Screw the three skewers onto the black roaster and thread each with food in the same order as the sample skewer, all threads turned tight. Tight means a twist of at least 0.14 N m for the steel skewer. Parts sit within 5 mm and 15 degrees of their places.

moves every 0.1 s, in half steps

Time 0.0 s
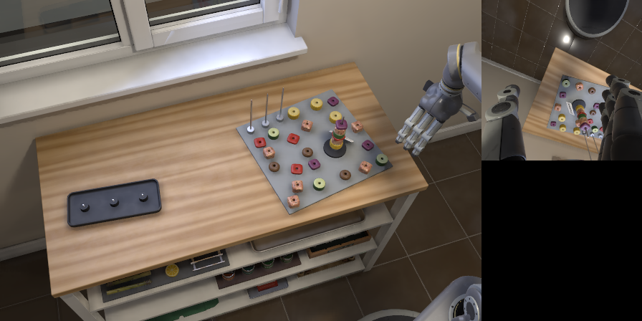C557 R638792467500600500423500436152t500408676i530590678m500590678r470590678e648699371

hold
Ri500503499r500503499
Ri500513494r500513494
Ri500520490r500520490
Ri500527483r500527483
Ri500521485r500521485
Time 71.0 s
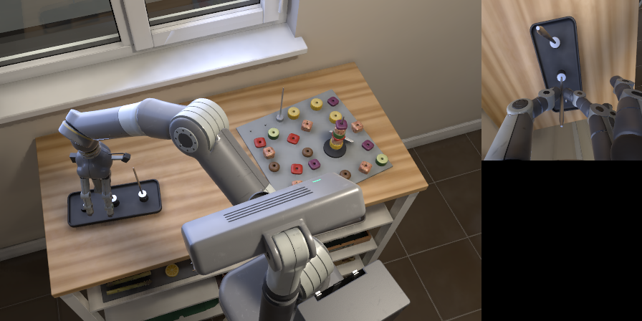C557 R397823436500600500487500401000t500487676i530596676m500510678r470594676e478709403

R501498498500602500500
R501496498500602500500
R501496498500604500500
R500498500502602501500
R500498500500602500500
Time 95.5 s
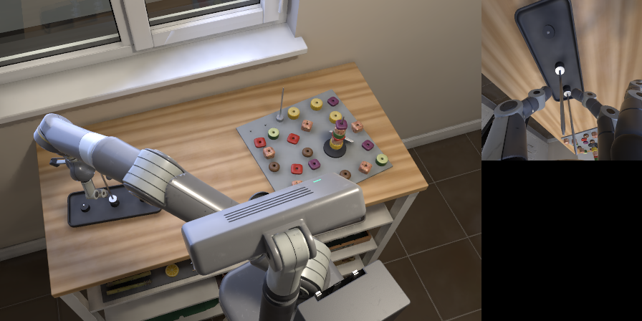C557 R396825436526597505504494600036t500469676i530622660m500528678r470622660e455721380

R497532495508428473500
R498540493511428476500
R498544493514426481500
R502546494512428487500e490492447
R504544495511432491500e499482452
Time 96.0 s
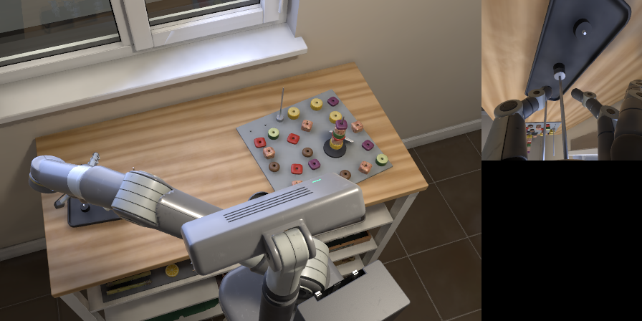C557 R396835436531589532443490581036t500469676i530622660m500528678r470622660e449725370

R504540495507442496500
R504534495502452501500
R503530497501456502500
R504530499502458501500t500503500i500503497m500498500r500503497
R503526497500464500500t500505500m500495500
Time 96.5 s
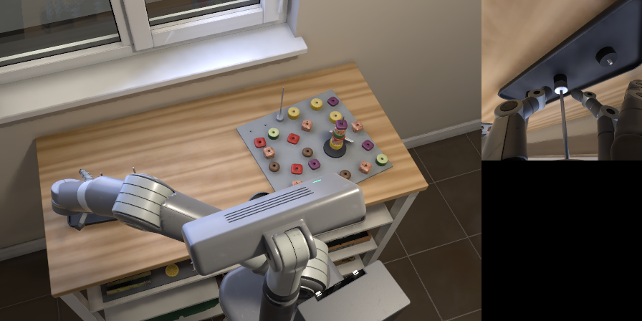C557 R396846435512587547410490542034t500470676i530621660m500527678r470621660e451720365

R502522499499472502500t500505500
R502512501499484502500t500505500m500495500
Rt500505500m500495500
R500498500500498500500t500505500m500496500
Rt500502499
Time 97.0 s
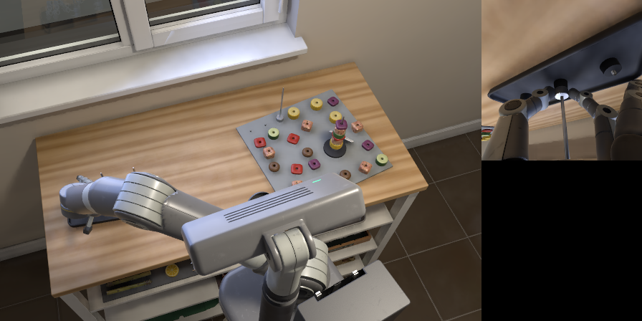C557 R396848435506588548406490531023t500476676i530621661m500522678r470621660e452718365

Rt500509497i500501499m500486495r500501499
Rt500516493i500498502m500475489r500497502
Rt500520491i500494505m500471486r500494505
Rt500520492i500493505m500472487r500494505
Rt500520492i500492506m500471487r500495503
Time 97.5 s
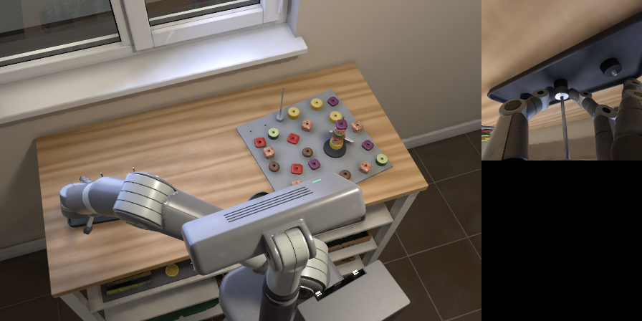C557 R396848435506588548406490531020t500477675i530613666m500520677r470613667e452718365

R500498500i500494504r500496503
Ri500494504r500496503
R499496502r500495503
Ri500495503r500498501
hold
